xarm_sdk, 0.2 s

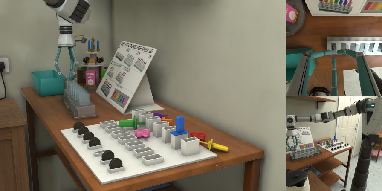R 688 -202 111, -3 -2 -100, -100 5 3, 22, tips 0 -18 200, 15 9 199, -15 9 199. Base. Camera -843 -681 419, 97 8 -25, 8 -100 0
arm.set_servo_cartesian([688.3, -202.3, 110.5, 178.2, -1.3, -92.7])
arm.set_gripper_position(108)
arm.move_thumb(0.0, -17.9, 199.9)
arm.move_index(14.8, 8.6, 199.2)
arm.move_middle(-15.1, 8.7, 199.4)
base.move(0.0, 0.0, 0.0)

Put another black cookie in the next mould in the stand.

arm.set_servo_cartesian([669.0, -210.7, 133.3, 178.2, -0.8, -86.1])
arm.set_gripper_position(147)
arm.move_thumb(0.0, -21.9, 199.8)
arm.move_index(18.3, 10.1, 199.2)
arm.move_middle(-18.0, 10.2, 199.5)
base.move(-0.1, 0.0, 0.0)
